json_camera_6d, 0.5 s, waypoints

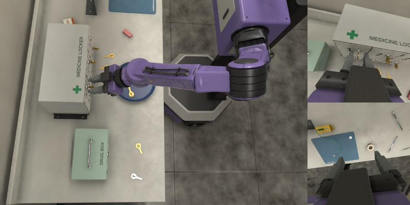R -125 -787 1125, -10 29 95, -3 -96 29, 94. L -216 -59 979, -83 16 53, 0 -96 29, 32. Camera 1090, 10 -29 -95
{"right": {"position": [-0.125, -0.787, 1.125], "rotation": [-0.994, -0.002, -0.107, -0.029, -0.957, 0.289], "gripper": 0.094}, "left": {"position": [-0.216, -0.059, 0.979], "rotation": [-0.560, -0.243, -0.792, 0.000, -0.956, 0.294], "gripper": 0.032}}

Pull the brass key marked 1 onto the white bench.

{"right": {"position": [-0.125, -0.787, 1.124], "rotation": [-0.994, -0.002, -0.108, -0.030, -0.957, 0.289], "gripper": 0.094}, "left": {"position": [-0.218, -0.059, 0.979], "rotation": [-0.559, -0.242, -0.793, -0.001, -0.956, 0.293], "gripper": 0.000}}
